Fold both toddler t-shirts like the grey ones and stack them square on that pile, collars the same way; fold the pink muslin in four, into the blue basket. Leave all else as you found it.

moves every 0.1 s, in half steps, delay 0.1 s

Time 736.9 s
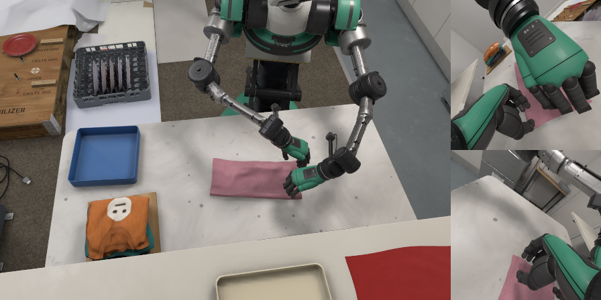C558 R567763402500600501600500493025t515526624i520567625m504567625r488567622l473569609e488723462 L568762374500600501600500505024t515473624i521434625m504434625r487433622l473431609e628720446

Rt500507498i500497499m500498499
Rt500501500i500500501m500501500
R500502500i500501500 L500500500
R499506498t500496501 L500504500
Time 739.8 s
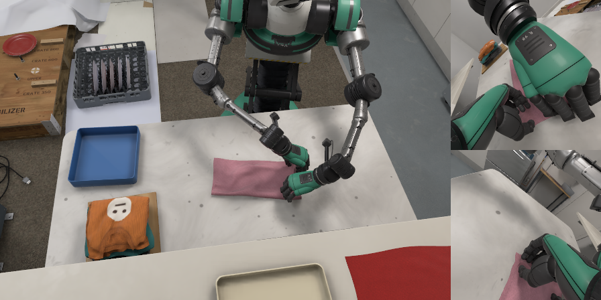C558 R569772401500600500600500497013t516536623i521563624m504564625r488562622l473564609e491727462 L567770374500600500600500503024t515473624i521434625m504434625r487433622l472431609e625723447

Rt500497501i500501501r500498500 Lt501492498i500504499m500502499r500505500l500505500
Rl500499500
Rt499497501r500498500l500499500 Lt500497500m500502500r500503500l500503500
Rt499497501 Lt500502501i500500501m500501501
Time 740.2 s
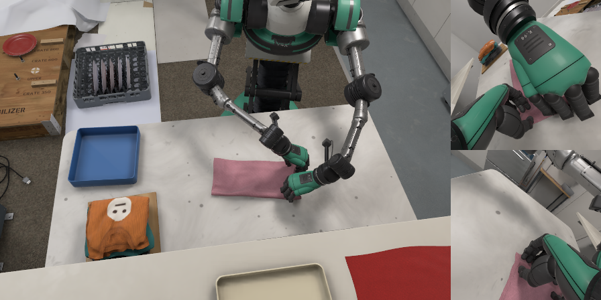C558 R569772401500600500600500497014t516534623i521563625m504564625r488559622l473562609e491727462 L567770374500600500600500503014t516466623i521438624m504436624r487439622l472437609e625723447

Rt500499500i500499500m500499500l500499500 Lt500501501i500500501
Rt500503499i500497500m500498500 L500504500t500495499i500504500m500502500r500501500l500501500
R496506500t501507498i500495499m500497499 L497506499t500492498i500505499m500503499r500502500l500502500
Rt501513496i500493498m500496499 Lt500491497i500505498m500504499
R496506500t502516494i500491497m500495498r500499500l500499500 L497504499t501492497i500505498m500504499r500502500l500502500
R496506500t501515494i500492498m500495499 L497504499t501492497i500505498r500502500
